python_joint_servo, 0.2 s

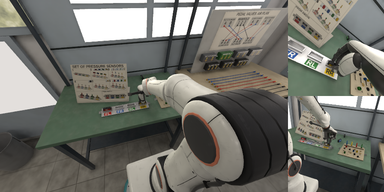R joints 4 -8 133 -8 19 0, 548 -19 905, 3 0 -100, 99 -11 3, 17, tips 22 47 177, 34 85 178, 9 86 178, -14 60 80, -31 60 72. Torso joints 422. Base. Camera 19 132 1492, 68 -21 -70, -30 -95 0
arm.servo_j([0.076, -0.141, 2.327, -0.143, 0.328, 0.007])
arm.gripper.move(0.017)
arm.move_thumb(0.022, 0.047, 0.177)
arm.move_index(0.034, 0.085, 0.178)
arm.move_middle(0.009, 0.086, 0.178)
arm.move_ring(-0.014, 0.060, 0.080)
arm.move_little(-0.031, 0.060, 0.072)
torso.move(0.422)
base.move(0.000, 0.000, 0.000)

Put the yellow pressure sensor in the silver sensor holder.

arm.servo_j([0.076, -0.140, 2.328, -0.143, 0.327, 0.007])
arm.gripper.move(0.022)
arm.move_thumb(0.022, 0.043, 0.177)
arm.move_index(0.034, 0.088, 0.178)
arm.move_middle(0.009, 0.090, 0.178)
arm.move_ring(-0.015, 0.061, 0.079)
arm.move_little(-0.030, 0.059, 0.073)
